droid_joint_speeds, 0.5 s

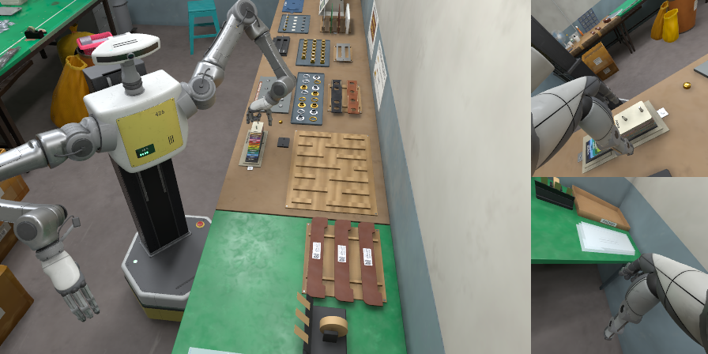R joints 7 96 -10 134 62 -59 56, 518 -428 190, 0 0 -100, 100 0 0, 104, tips 9 -10 133, 25 112 135, 7 113 135, -11 113 131. L joints 59 137 -114 122 -65 75 24, 72 515 103, -5 5 -100, 71 70 0, 59, tips 10 1 134, 16 -102 136, 7 -47 81, -11 -43 71. Torso joints 657. Base. Camera 1272 -376 1139, -58 45 -68, 62 78 -2

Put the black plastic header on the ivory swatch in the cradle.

[-0.01, 0.01, 0.01, 0.00, 0.01, 0.00, 0.00, 0.00, 0.000, 0.000, 0.000, 0.000, 0.000, 0.000, 0.000, 0.000, 0.000, 0.000, 0.000, 0.000, 0.08, -0.21, 0.08, -0.37, 0.17, 0.16, -0.17, 0.61, 0.004, -0.021, -0.007, 0.000, 0.021, -0.005, 0.000, 0.000, 0.000, 0.000, 0.000, 0.000, -0.002, 0.000, 0.000, 0.000]
